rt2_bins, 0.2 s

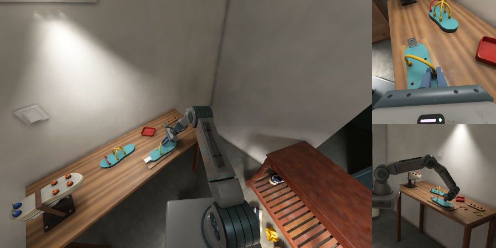R 597 283 56, -26 70 -66, 94 34 0, 13. Base. Camera 4 144 825, 72 -5 -70, -7 -100 0

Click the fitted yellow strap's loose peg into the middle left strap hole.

0 128 128 124 128 128 128 255 128 128 128
